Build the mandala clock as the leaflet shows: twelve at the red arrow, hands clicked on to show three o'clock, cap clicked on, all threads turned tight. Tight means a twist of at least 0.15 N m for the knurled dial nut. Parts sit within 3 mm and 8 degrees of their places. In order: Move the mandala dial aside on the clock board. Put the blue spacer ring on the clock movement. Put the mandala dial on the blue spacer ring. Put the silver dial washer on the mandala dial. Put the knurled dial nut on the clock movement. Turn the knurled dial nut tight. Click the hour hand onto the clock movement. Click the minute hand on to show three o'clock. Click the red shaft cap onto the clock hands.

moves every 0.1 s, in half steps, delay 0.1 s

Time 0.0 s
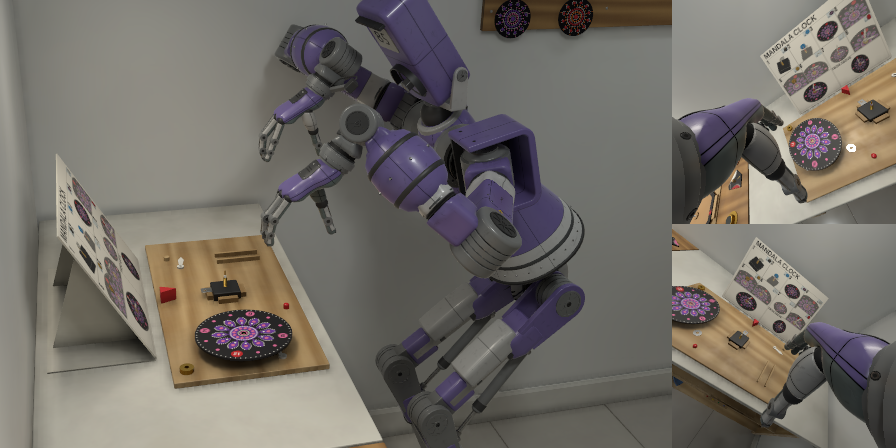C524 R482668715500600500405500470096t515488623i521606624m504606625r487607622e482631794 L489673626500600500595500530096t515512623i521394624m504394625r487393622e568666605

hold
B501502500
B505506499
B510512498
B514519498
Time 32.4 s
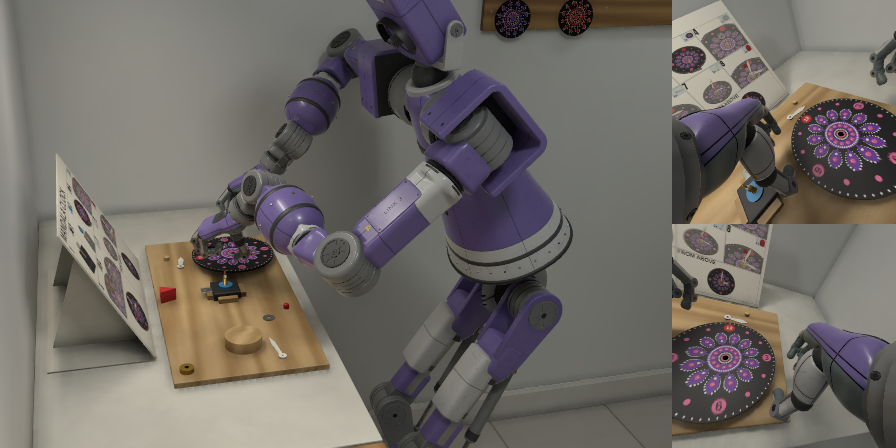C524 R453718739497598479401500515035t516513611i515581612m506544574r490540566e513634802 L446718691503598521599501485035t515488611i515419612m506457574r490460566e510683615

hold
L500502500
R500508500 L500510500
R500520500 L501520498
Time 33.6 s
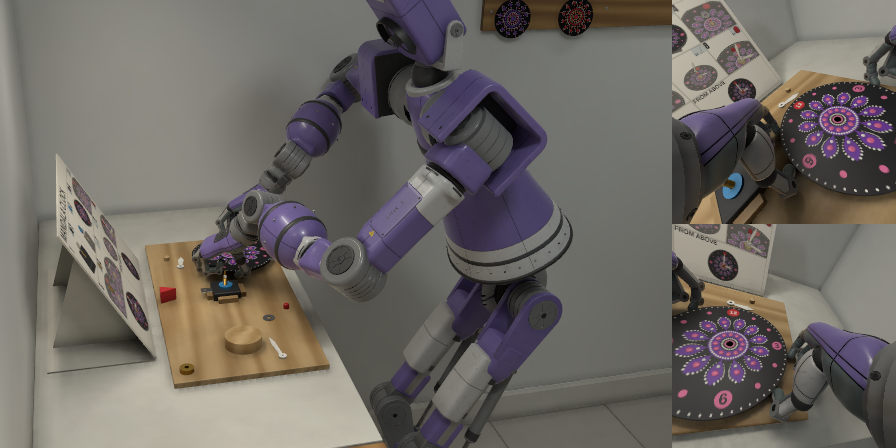C524 R452730737497598480401500515035t515512611i515581612m506544574r490540566e516651800 L446730694503598521599500485035t515488611i515418612m506457574r490460566e513687619

R499500487 L502500512
L502500512
R499498493 Lt502500501
Lm500500501
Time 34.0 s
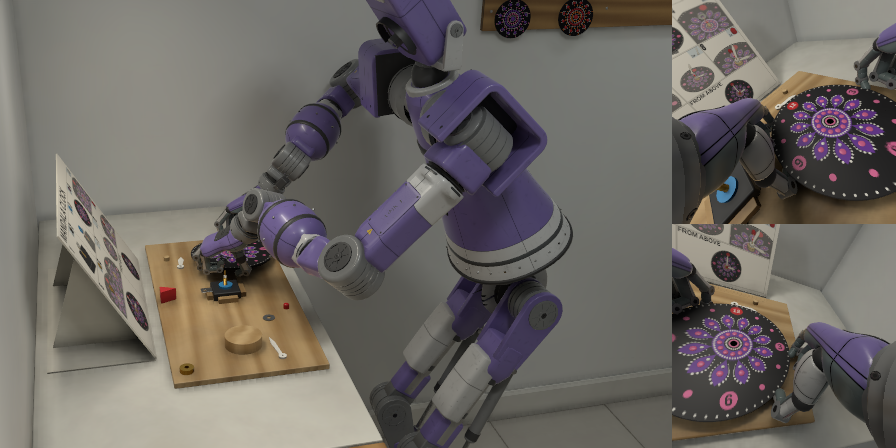C524 R452730735497598480401500515035t514512611i515582612m506544574r490540566e516652800 L446730695503598520599500486035t514488611i515418612m506457573r490460566e512687619

Ri501499500 Li501501500
Rt503500500 Lt503500501
hold
R500494494t504500500 L504498506503502499500m500500502
R500488494503500499500 L504494506t504500500i501502499
R500476494 L502484505504500500500
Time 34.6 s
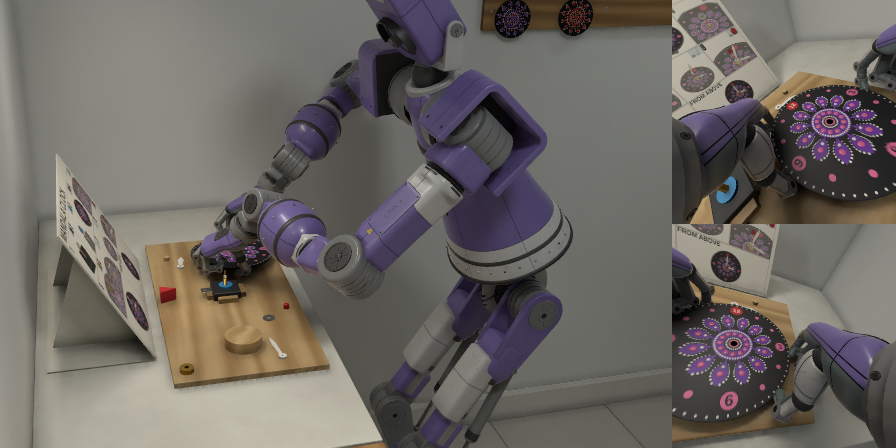C524 R452730735497598480401500515035t514512611i515582612m506544574r490540566e515652800 L446730695503598521599500485035t514488611i515418612m506457574r490460566e512686619

R499466491503498499500t504500500i501498500 L502472505504500500500
R499454487503498499500 L503460499504500500500i501501500
R500446478503500499500t505500500 L504452491504502500500m500499502
R503444465504500500500 L502448479504502500500
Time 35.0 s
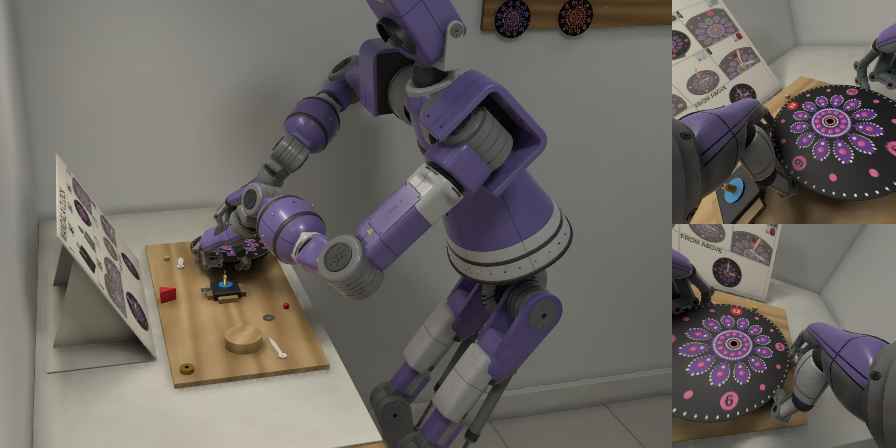C524 R452723735498598482401500515035t514512611i515582612m506544574r490540566e514649800 L446725694504597523599500486035t515488611i515419611m506457574r490460566e512686617

R502448451 L503452467
R502458436503500499500t505500500 L505462450504502500500
R503468424503500499500i501498499 L504474437e515484441
R503482417 L504486431i501501501e520484439
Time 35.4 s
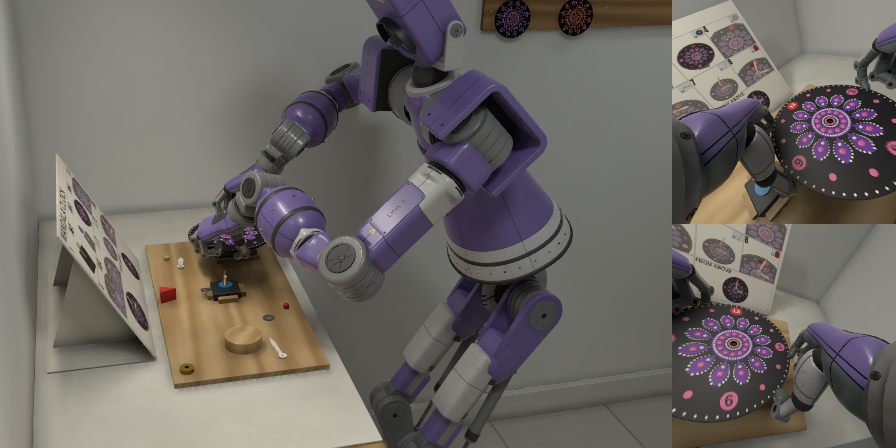C524 R452713726498599485401500515035t514512611i515582612m506544574r490540566e512655797 L446715686504597526599500485035t515488611i515419612m506457574r490460566e513683609

R501490412 L504492426e524484441
R503498413t505500500 L504498426
R503502413t506500500 L503502428i501502500
R502508419 L505508433t503499499
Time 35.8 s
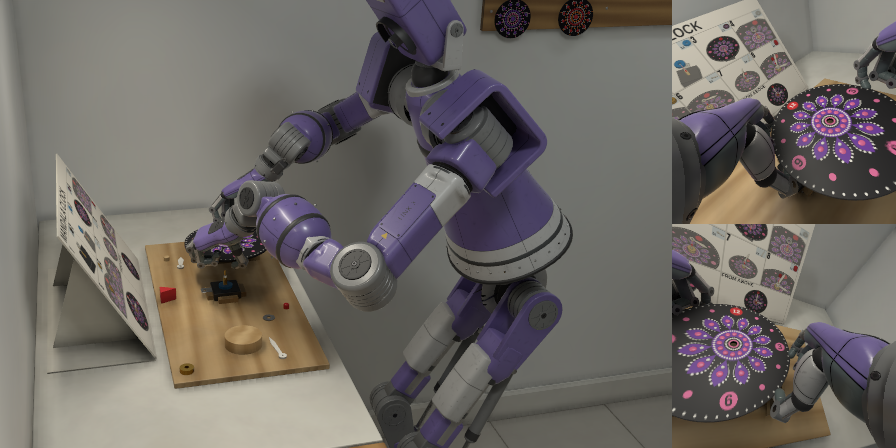C524 R453711709498599486401500515035t515512611i515581611m506544574r490540566e503678780 L447714668504596527599500485036t515488611i515418613m506456574r490460566e520680594

R501514427e472546430 L504512441
R501516444 L504514458i501502499
R501516460 L504516474
R500514474i502498501 L503514488
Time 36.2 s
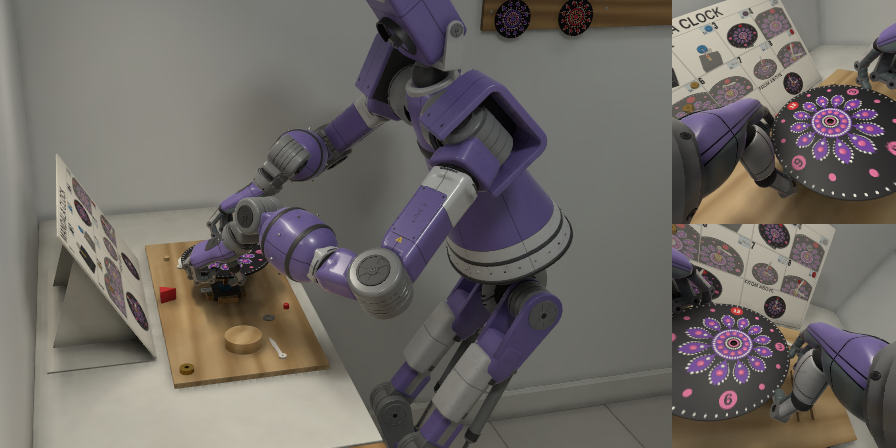C524 R453714696498599486401501515035t515512611i515581611m506544574r490540566e500685769 L447717656504596527599500485035t515487610i515419612m506456574r490460566e525679588

R500512485 L503510499
Lm501500502
hold
Lt502500501
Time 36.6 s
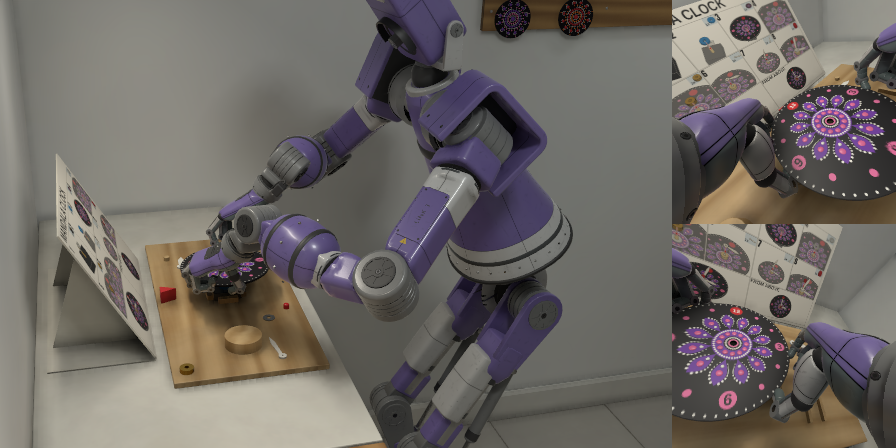C524 R453716694498599486401500515035t515512611i516581612m506544574r490540566e500686768 L447719654504596527599500485035t515487610i515419612m507456574r490460566e526679587

Ri501498499
R500500494t505501499
R500504494499500502500 L503502510502502501500t503500500
R500506494 L503506510501502503500
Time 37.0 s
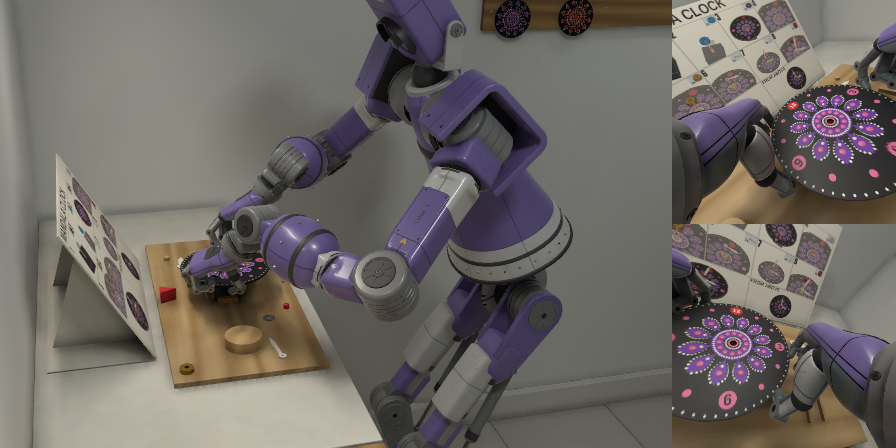C524 R453716694498599486401500515035t515512611i516581612m506544574r490540566e500686768 L447719654504596527599500485035t515488611i515419612m507457574r490460566e526679587

R500512494499500504500t504501500 L503512510m499500502
R500514496 L503514510
R500512496i500498500 L503514510
R500510494500500500500 L503510510
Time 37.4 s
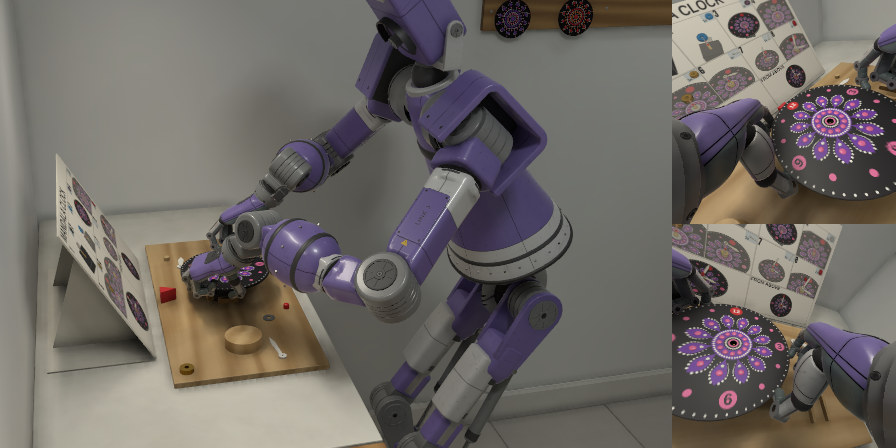C524 R453718694496599486401498515035t515512611i515581612m506544574r490540566e501686769 L447721654503596527599501485035t515488611i515419612m506457574r490460566e527680588

hold
Ri501498500
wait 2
R498500495 L503500508
R498504495t504501501 L503502510
R500508496 L503506510t502499499
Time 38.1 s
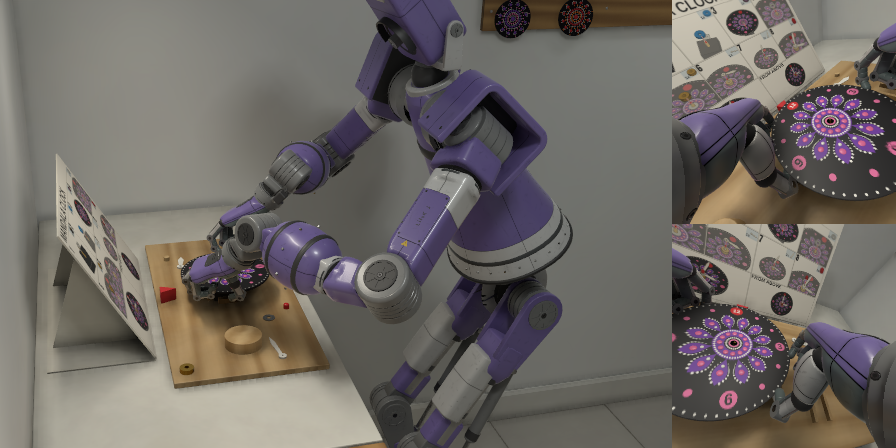C524 R453720694496599486401499515035t515512611i515581612m506544574r490540566e502687769 L447722654503596527599501485035t515488611i515419612m506457574r490460566e527680588

R500510496 L503510510i501501500
R500510496t505501500 L503510508
R500510494 L501510507
R500510494 L503512508
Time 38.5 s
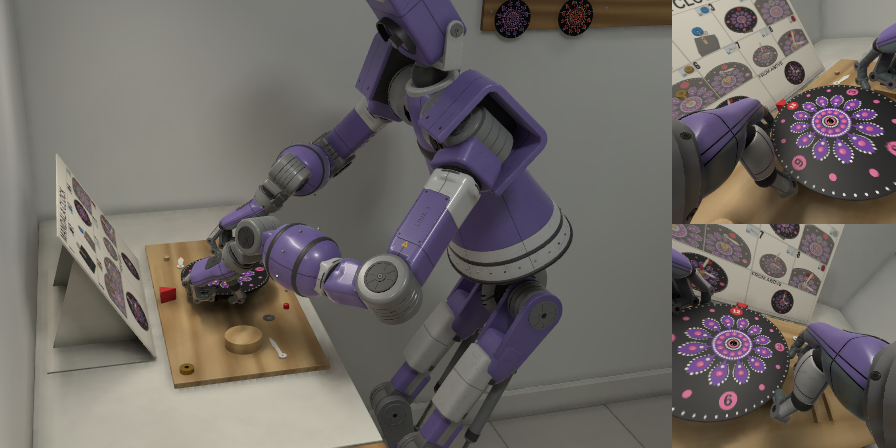C524 R453721695496599486401499515035t515512611i515581612m506544574r490540566e502687769 L447724654503596527599501485035t515487611i515419612m506457574r490460566e527681588

R500510496 L503512510t502500500
R500510496 L503510510
R500512496t505502500 L503510510
R500512494 L503510508
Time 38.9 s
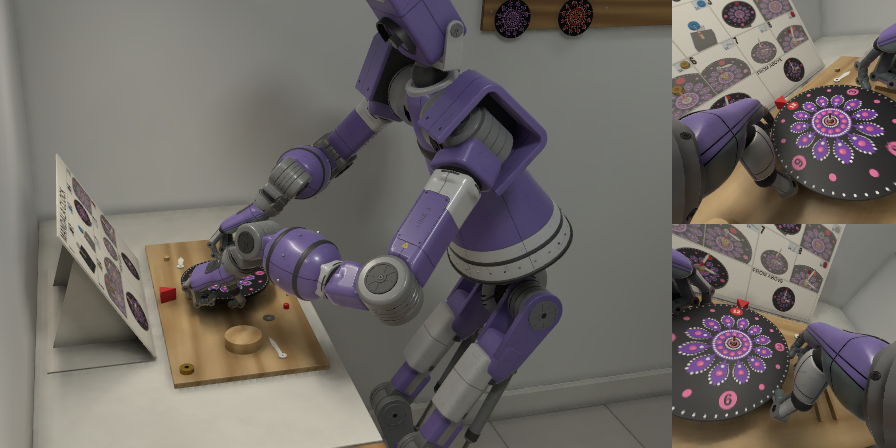C524 R453724695496599486401499515035t515512611i515581612m506544574r490540566e503688769 L447727654503596527599501485035t515487611i515419612m506457574r490460566e528682589

R500510494 L503510508
R499506493 L503508510
Ri502499500 L503504510
R500500496 Lt502500500
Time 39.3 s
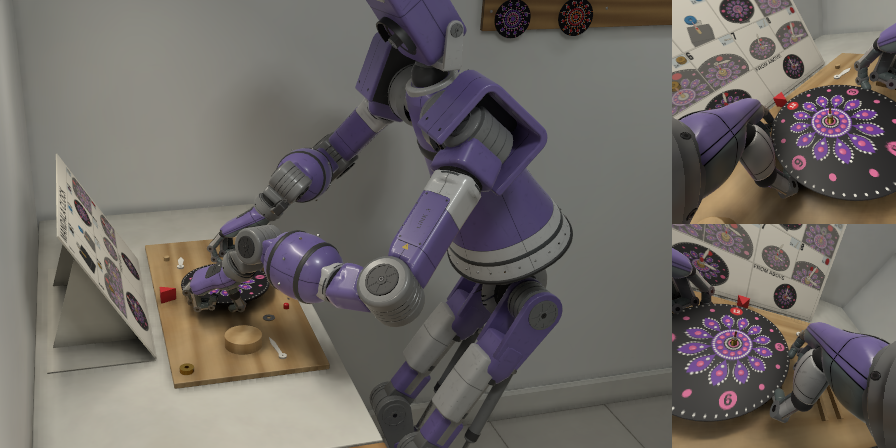C524 R453726694496599486401499515035t515512611i515581612m506544574r490540566e504688769 L447729654503596527599501485035t515487611i515419612m506457574r490460566e528682589

R500500496 Lt502500501
L503498510i500501500
R499500497i501498500 L501498507
R501498503 L501500503
R503498510 L500500496
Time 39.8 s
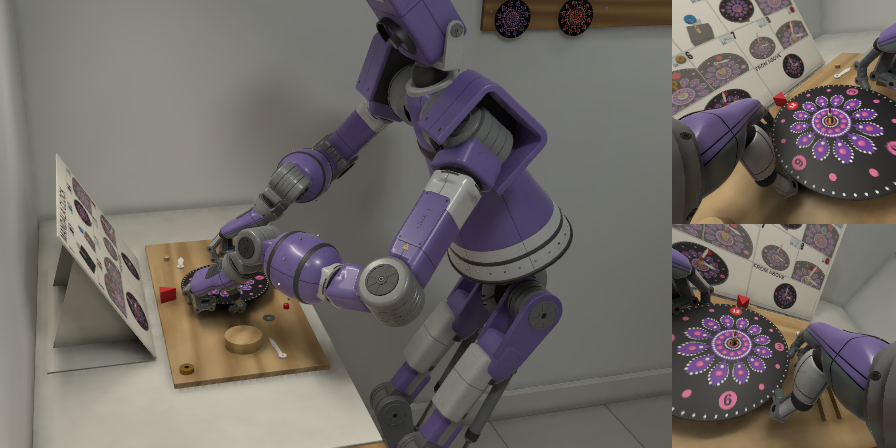C524 R453726695496599486401499515035t516512611i516581612m506544574r490540566e504688769 L447729654503596527599501485035t515488611i515419612m506457574r490460566e528682589

R503498519i500499500 L497500486500500500500
R503488520t501502500i499500500e498482521 L496496479i501501500
R502470516t497500500i499501500 L497488480t499500499m500500499
R494454519503492499500t496499500 L502472486498498499500i500499500e499482482
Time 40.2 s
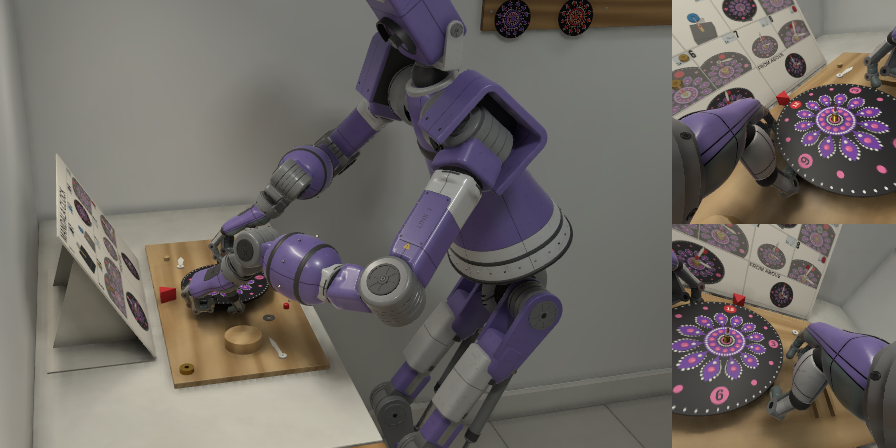C524 R454724698496599486401498515033t519514611i516580612m506544574r490540566e504685773 L446728651503596527599501485034t517488612i516420612m506457576r490460566e529681587

R486448529505480498500 L507454492496496500500t498500500
R475454546509464499500t498499500 L531454497491486501500t500495496i500505496m500500499
R465464561512448498500 L563470499483472500500t501490496i501510496
R461476570512440498500 L590492502475462498500t500495499i500505499m500500499r500500499
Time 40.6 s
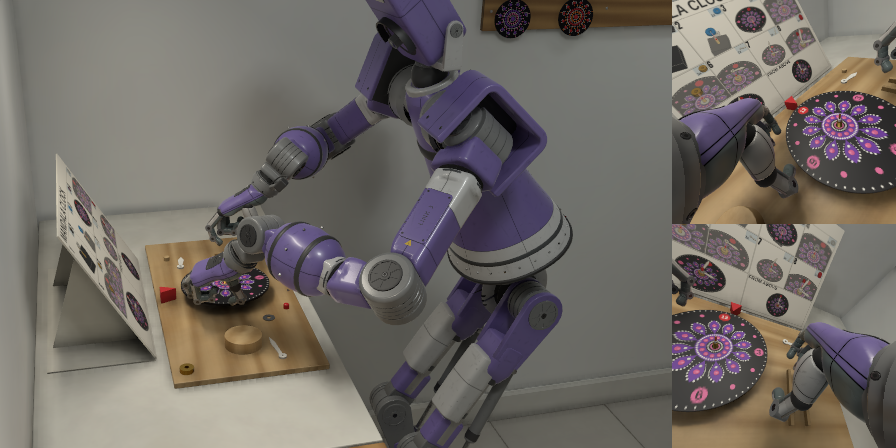C524 R451715704498599489400499501034t516513611i515581612m506544574r490540566e502677780 L449721649502597524599501489033t515486610i515420611m506457575r490460566e529679585

R460484572511438500500 L601508502469456496500t500501499i500498499r500501500
R462492567509444504500 L592518501472458495500t500498499i500502499r500500501
R471498551507458503500 L568524502480468496500t501499499r500500501e508528527
R479500535506472502500 L545524501486480497500t501496499
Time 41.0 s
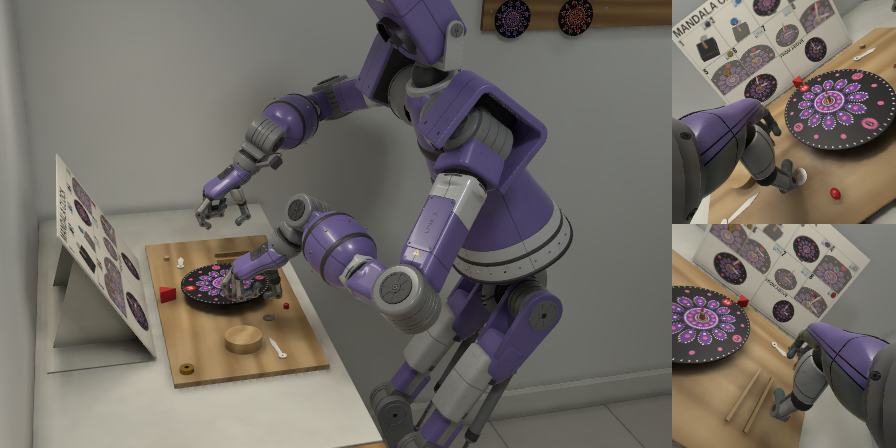C524 R443712719501600499410500457034t515513611i515581612m506544574r490540566e505655795 L469722649499600505598500520024t516480607i516426608m506457574r490460566e535687589

L520514499493490497500t500494498i501506498m500500499r500500498
L504504500t500500499i500501500m500500501r500500499
Lt500499499i500503499m500500501
Lt500501501i499498501r500500501
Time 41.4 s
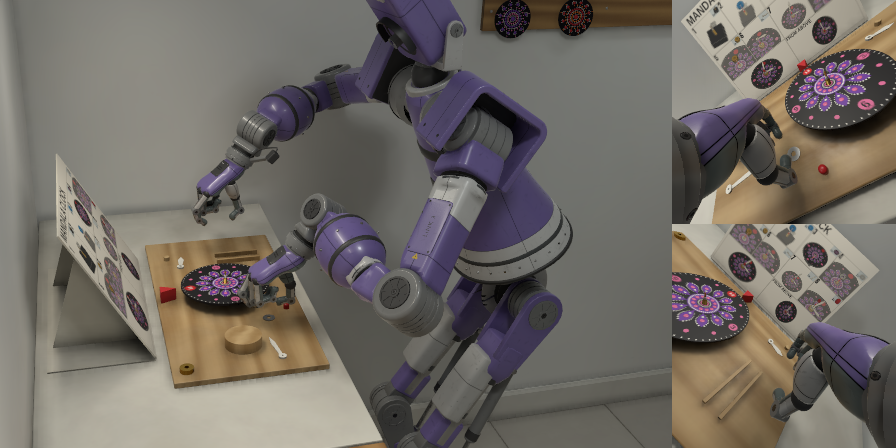C524 R441712723500600500414500449034t515513611i515581612m506544574r490540566e505653795 L473724648500600500596500527018t517477606i517431607m506457574r490460565e535688590

L500506500
L502516501i500498501
L502526501i500499500
L502530501
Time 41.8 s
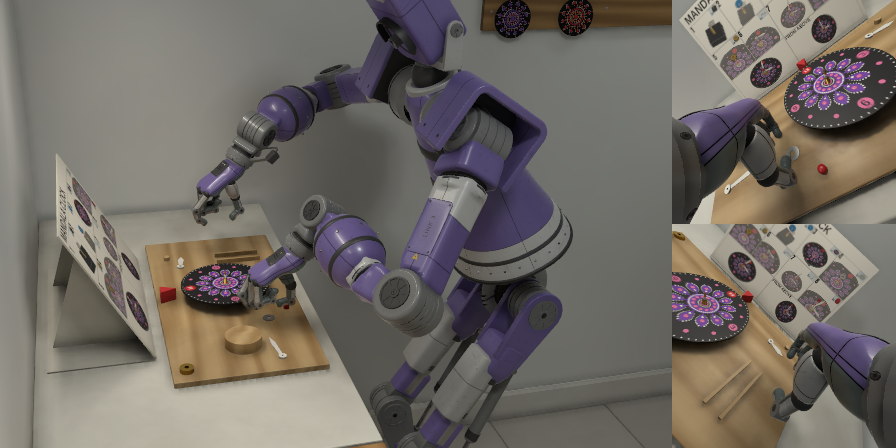C524 R441712722500600500414500449034t515513611i515581612m506544574r490540566e505653795 L473726649500600500596500527019t516477607i517429608m506457574r490460566e536688590

L500526500
L500518500
L500510500
L500504500
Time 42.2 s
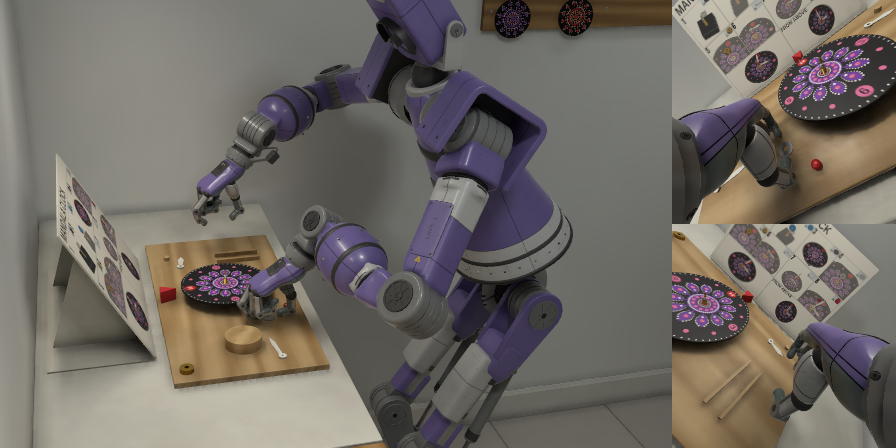C524 R441712722500600500414500449034t515513611i515581612m506544574r490540566e505653795 L473731649500600500596500527019t516477607i517429608m506457574r490460566e538690591

hold
hold
Lt501495500i501505501
hold
hold
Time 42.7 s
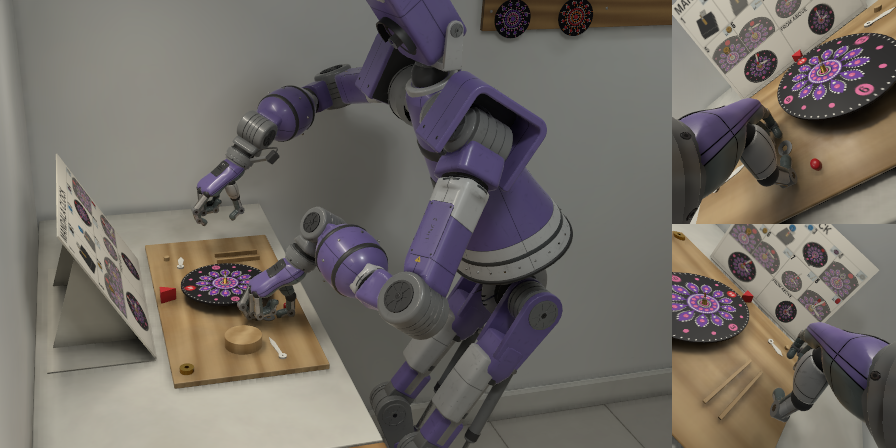C524 R441712722500600500414500449034t515513611i515581612m506544574r490540566e505653795 L473731649500600500596500527014t517474607i518433608m506457574r490460566e538690591

Li500505500
Lt500499500i500505500
Lt500498500i500505500
L500502500t500497499i500505500
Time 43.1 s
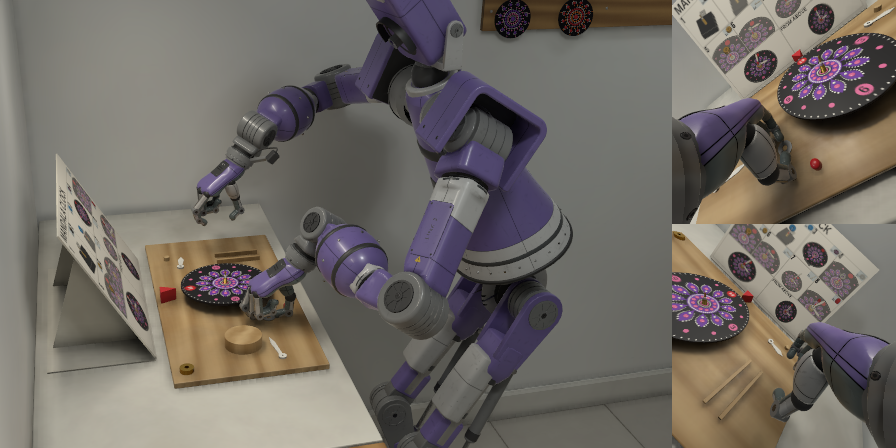C524 R441712722500600500414500449034t515513611i515581612m506544574r490540566e505653795 L473731649500600500596500527010t517472607i518438608m506457574r490460566e538690591

Lt500498500i500501500
Lt500498499i500502499m500500499r500500499
Lt500496498i501504498m500500497r500500497
hold
Lt500495498i501506498m500500497r500500497
L500502500m500500497r500500497
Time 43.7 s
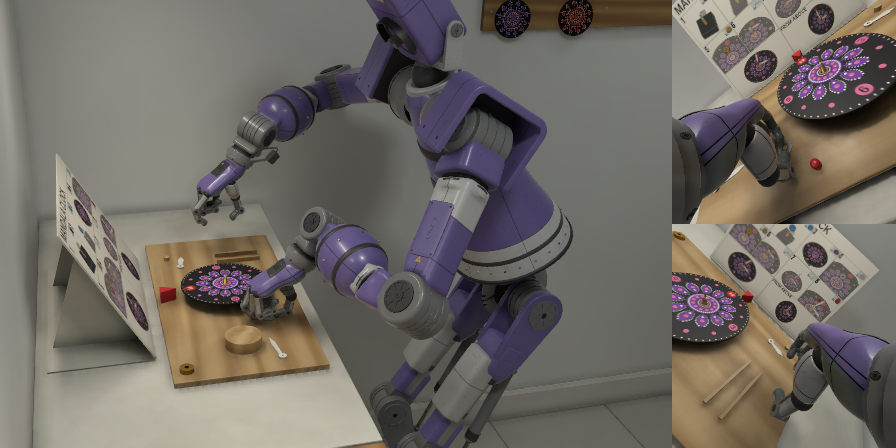C524 R441712722500600500414500449034t515513611i515581612m506544574r490540566e505653795 L473731649500600500596500527008t518471607i518438608m506457572r490460563e538690591

hold
Lm500500497r500500497
hold
Lm500500497r500499497
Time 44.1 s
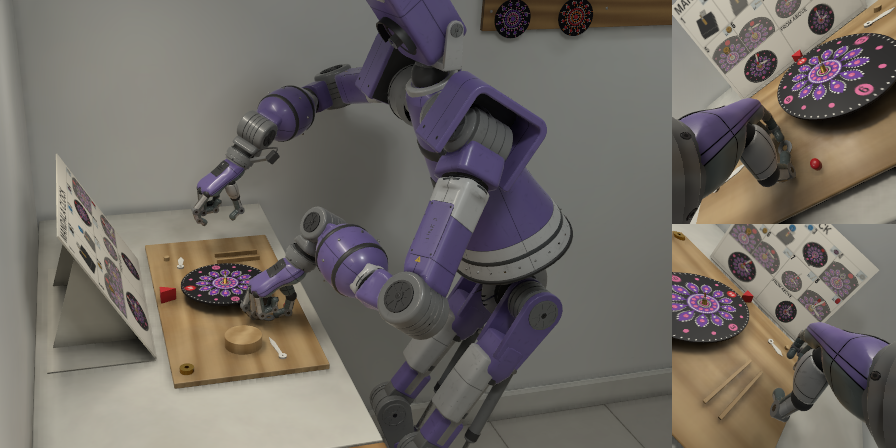C524 R441712722500600500414500449034t515513611i515581612m506544574r490540566e505653795 L473731649500600500596500527008t517470607i518438608m506456569r490460560e538690591

L500502500
Lm500500497r500499498
hold
hold
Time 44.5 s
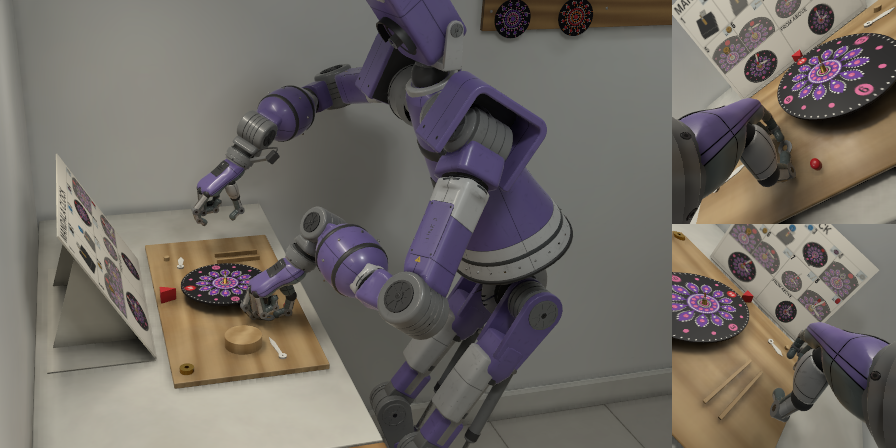C524 R441712722500600500414500449034t515513611i515581612m506544574r490540566e505653795 L473731649500600500596500527008t517470607i518438608m506456565r490459557e538690591

L500496500m500499499r500499499
L500488500
L493470506
L485454516
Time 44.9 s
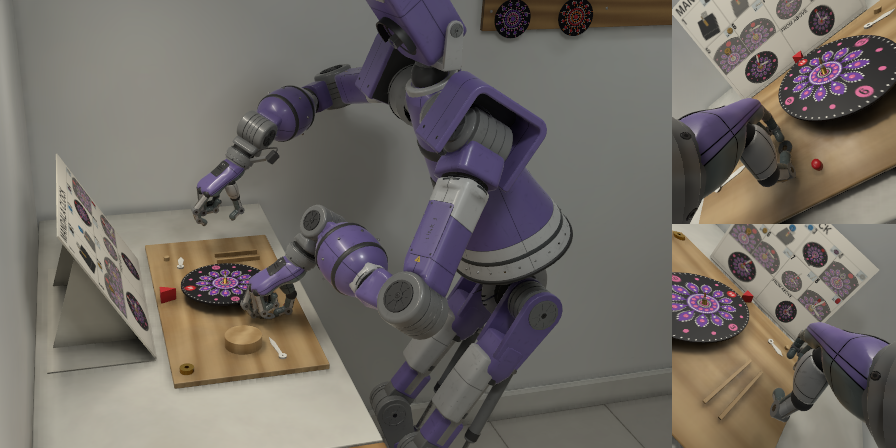C524 R441712722500600500414500449034t515513611i515581612m506544574r490540566e505653795 L473730649500600500596500527009t517471607i518438608m506455563r490458556e538690591

L463444537
L443444557
L428450570e415486571
L424458575e417480577
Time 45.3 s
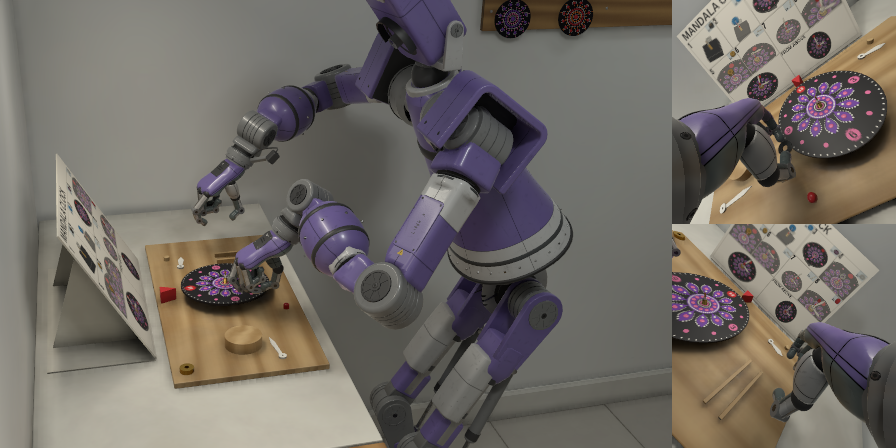C524 R441712722500600500414500449034t515513611i515581612m506544574r490540566e505653795 L465719657500600500596500527009t517471607i518438608m506455563r490458556e528689598

L428474572e431482576
L440492564e450486566
L459504542
L482512519
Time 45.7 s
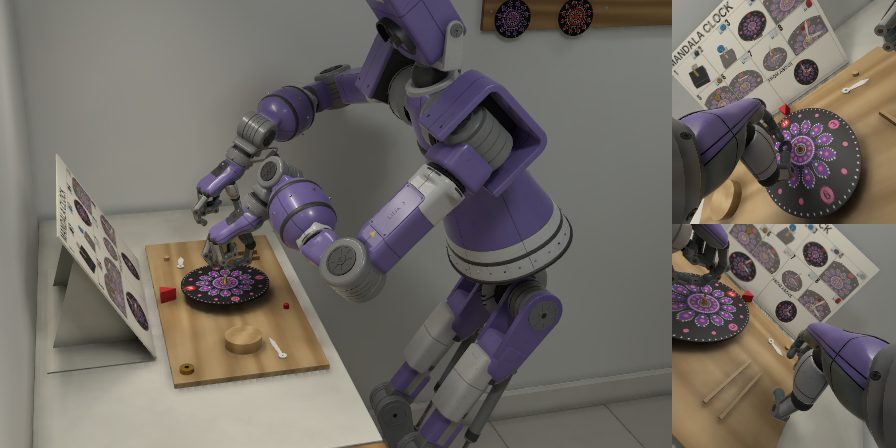C524 R441712723500600500414500449034t515513611i515581612m506544574r490540566e505653795 L451714671501600500596499527009t517471607i518438608m506455563r490458556e513685614

R500500500
L500506500
hold
hold
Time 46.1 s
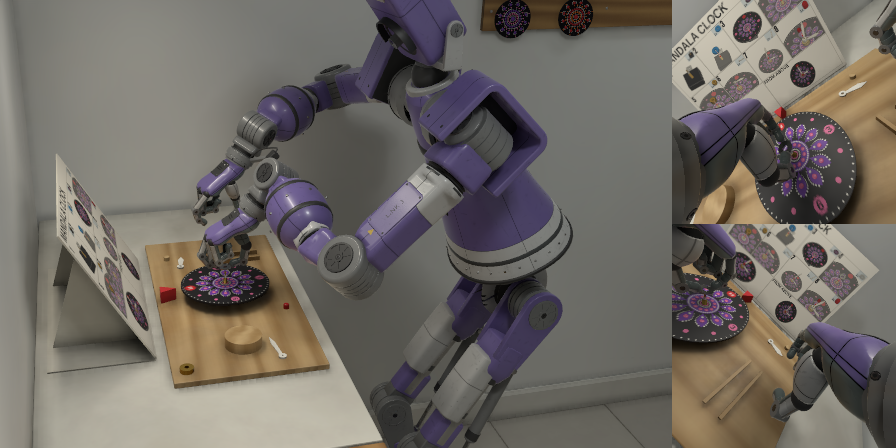C524 R441712723500600500414500449034t515513611i515581612m506544574r490540566e505653795 L450716673500600500596500527009t517471607i518438608m506455563r490458556e512685616

hold
L501502498
L501504496
L499508497
L500510500
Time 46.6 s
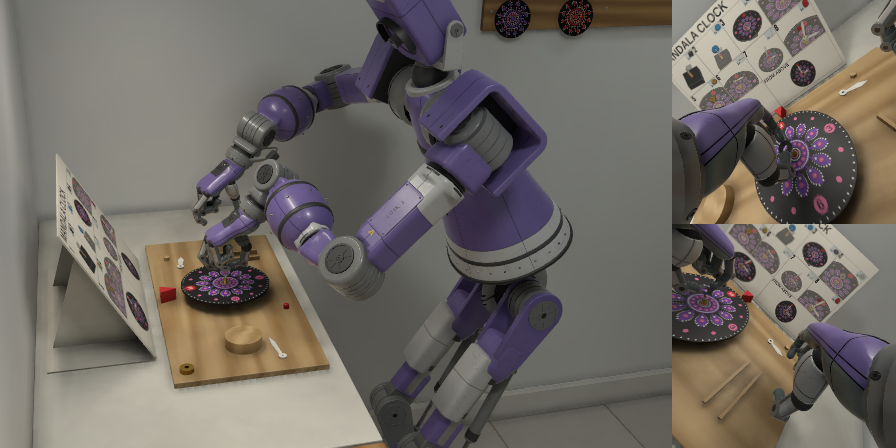C524 R441712723500600500414500449034t515513611i515581612m506544574r490540566e505653795 L450717672500600500596500527009t517471607i518438608m506455563r490458556e512685616

L500512500
L500512500
L500512500
L500510500
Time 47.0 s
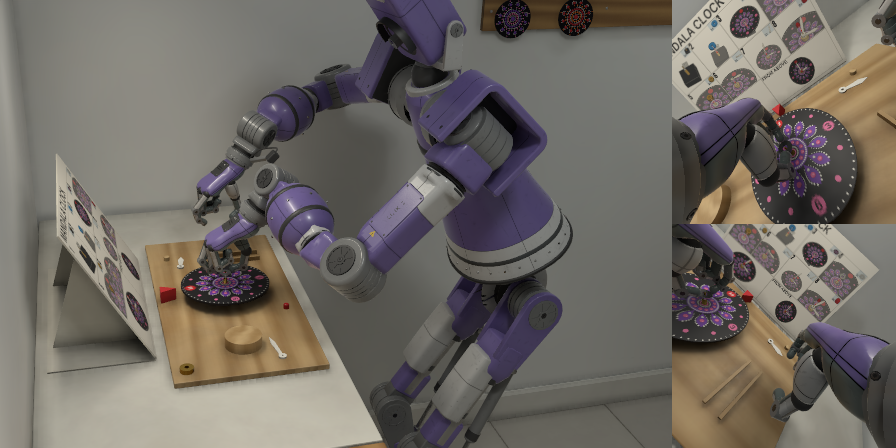C524 R441712723500600500414500449034t515513611i515581612m506544574r490540566e505653795 L450719672500600500596500527009t517471607i518438608m506455563r490458556e513686616

L500510500
L500510500
L500512500
L500512500
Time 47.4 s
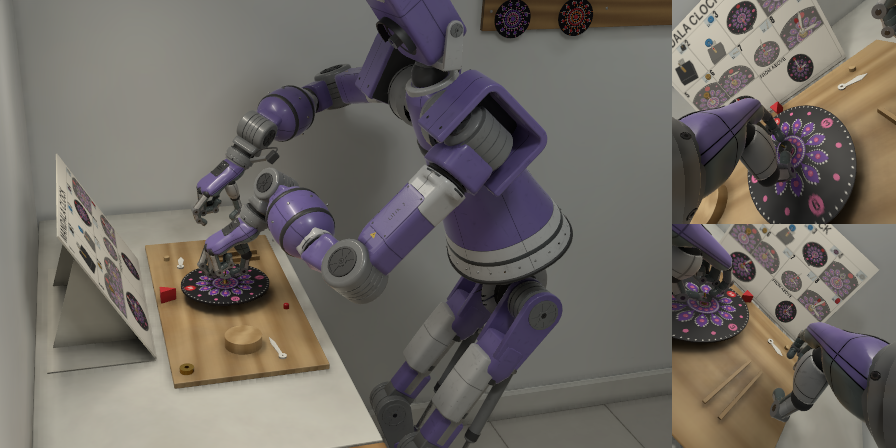C524 R441712723500600500414500449034t515513611i515581612m506544574r490540566e505653795 L450722672500600500596500527009t517471607i518438608m506455563r490458556e514687616

L500512500
L500510500
L500510500
L500510500
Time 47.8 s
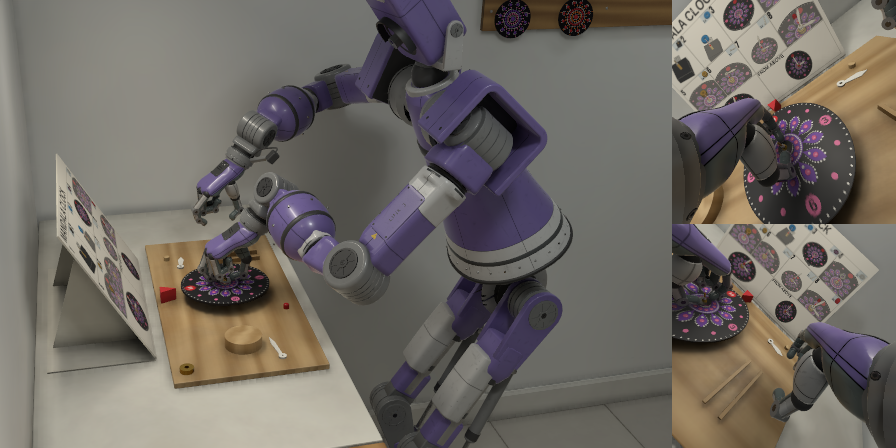C524 R441712723500600500414500449034t515513611i515581612m506544574r490540566e505653795 L450724672500600500596500527009t517471607i518438608m506455563r490458556e515688616

L500508500
hold
L500500500
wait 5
Lt500497498i500504498
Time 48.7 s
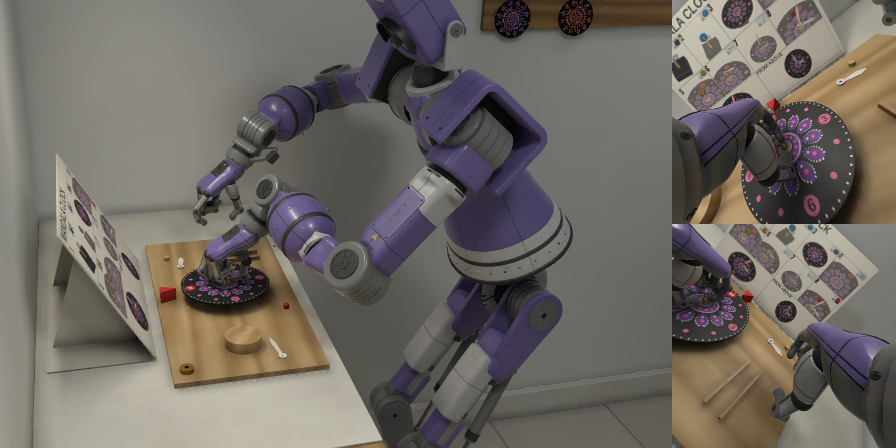C524 R441712723500600500414500449034t515513611i515581612m506544574r490540566e505653795 L450724672500600500596500527009t517471607i518438608m506455563r490458556e515688616

Lt500499500i500501500
Lt500501500i500499500
Lt500502500i500498500
Lt500503500i500497500
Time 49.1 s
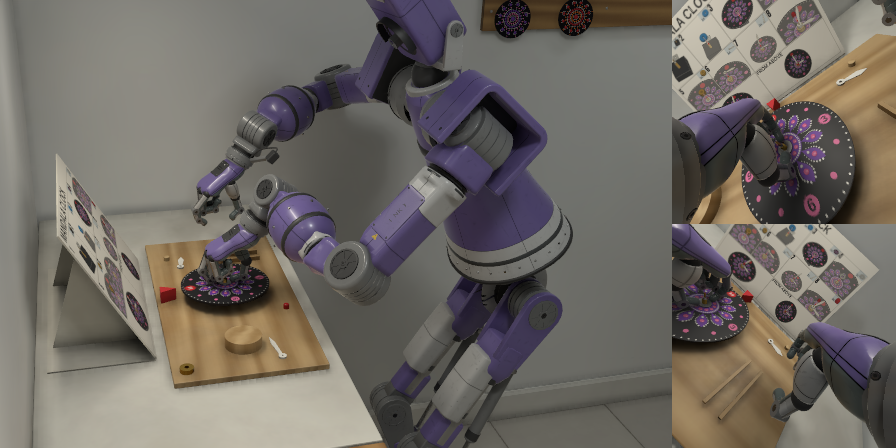C524 R441712723500600500414500449034t515513611i515581612m506544574r490540566e505653795 L450724672500600500596500527010t517471607i518437608m506455563r490458556e515688616

Lt500503500i500497500
Li500497500
hold
hold
hold
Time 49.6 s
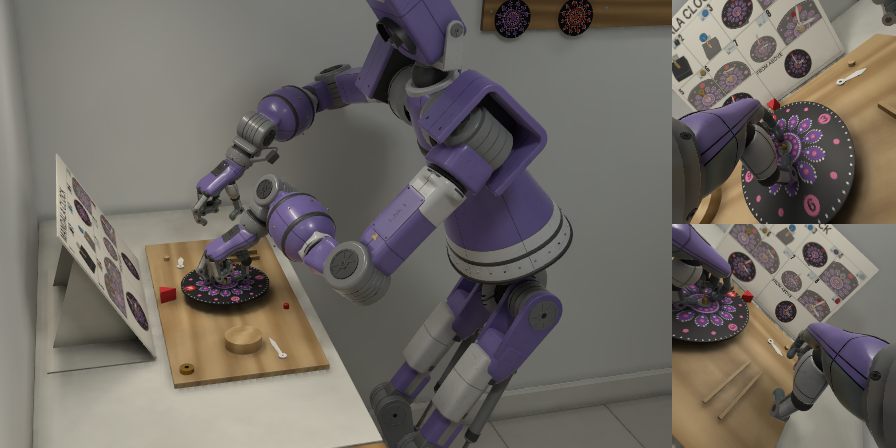C524 R441712723500600500414500449034t515513611i515581612m506544574r490540566e505653795 L450724672500600500596500527015t518474607i518434608m506455563r490458556e515688616

L500498500
L500492500
L500482500t500499500m500501502r500501502
L500464500m500501506r500501505
L499450491t500499499r500502506
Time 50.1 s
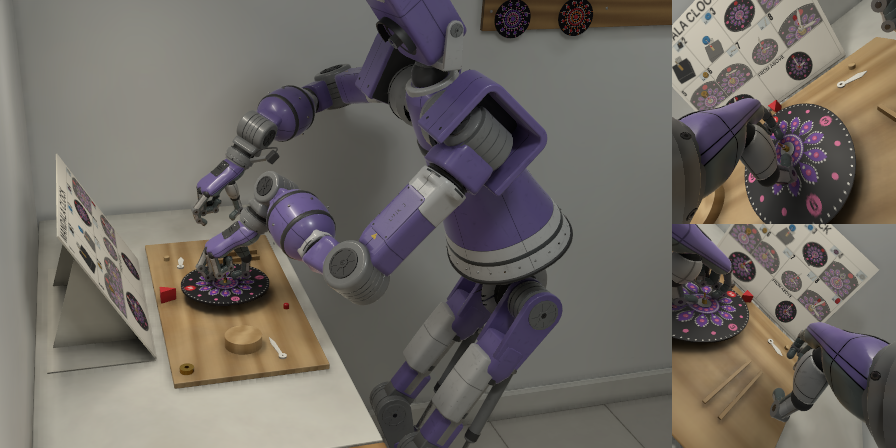C524 R441712723500600500414500449034t515513611i515581612m506544574r490540566e505653795 L450721672500600500596500527014t518474607i518433608m506456566r490459558e514687616

L497442471m500500506r500501506
L493452441m500500505r500501505
L488466407m500500504e514478428
L487486393r500500502e526480420
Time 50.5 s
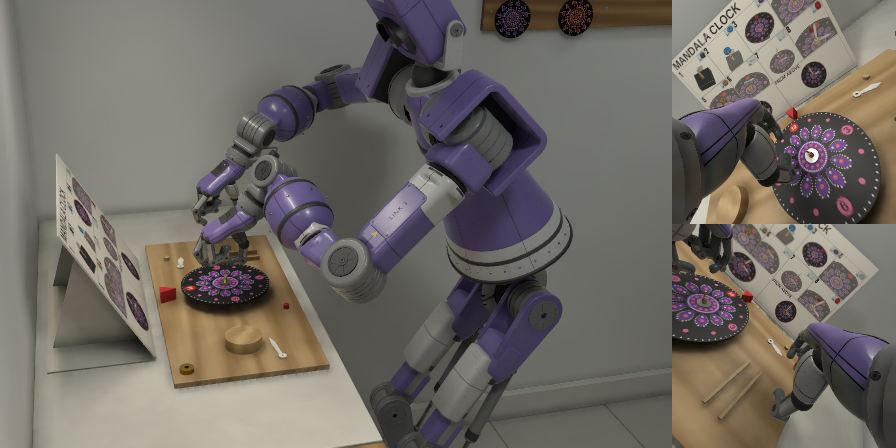C524 R441712723500600500414500449034t515513611i515581612m506544574r490540566e505653795 L449711664500600500596500527013t518473606i518433608m506457572r490460565e513685612

L487498404m500500501
L491504436
L497504471
hold
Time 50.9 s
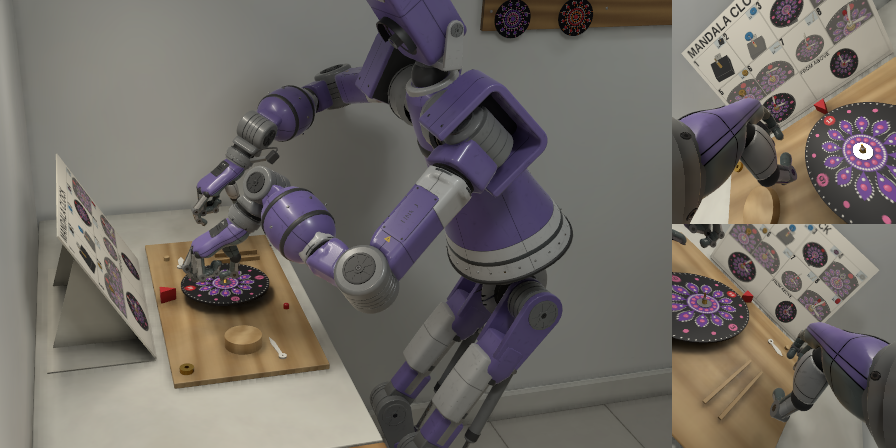C524 R441712723500600500414500449034t515513611i515581612m506544574r490540566e506653795 L447711647500600500596500527013t518473606i518433608m506457574r490460566e519681598

L500500500
hold
Li499499501m500500501
Lt500504507i499493509m499500509
Lt501517516i501479516m499490530
Lt499530517i503469514m499463546
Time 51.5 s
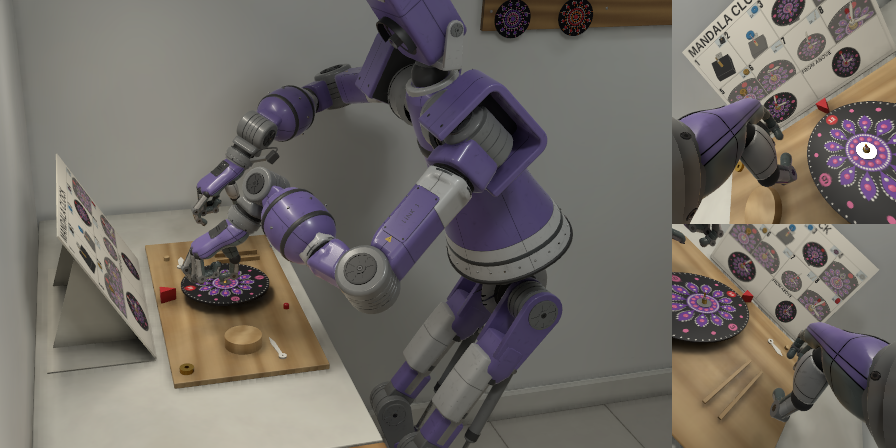C524 R441712723500600500414500449034t515513611i515581612m506544574r490540566e505653795 L447711647500600500596500527015t518474608i517431612m506457577r490460566e519681598

Lt499531509i506474506m501441538
Lt497521500i503484499m501449518
Li504494499m501475502
Lm500491499
